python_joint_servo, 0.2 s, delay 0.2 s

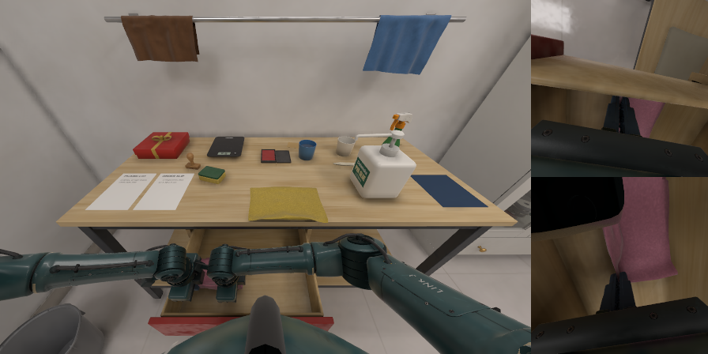R joints 53 -2 -96 82 45 -81 0, 345 101 604, 15 1 -99, 99 0 15, 3. L joints 58 54 -103 115 45 -64 -15, 347 220 601, 14 1 -99, 99 0 14, 4. Torso joints 276. Base. Head 0 38. Camera 116 0 1217, 79 0 -62, 0 -100 0
right.servo_j([0.921, -0.040, -1.676, 1.439, 0.782, -1.418, 0.006])
right.gripper.move(0.003)
left.servo_j([1.016, 0.938, -1.793, 2.004, 0.786, -1.109, -0.262])
left.gripper.move(0.004)
torso.move(0.276)
base.move(0.000, 0.000, 0.000)
head.move(-0.001, 0.663)

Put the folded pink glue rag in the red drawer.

right.servo_j([0.904, -0.040, -1.680, 1.433, 0.789, -1.410, -0.001])
left.servo_j([0.999, 0.934, -1.800, 1.998, 0.789, -1.104, -0.261])
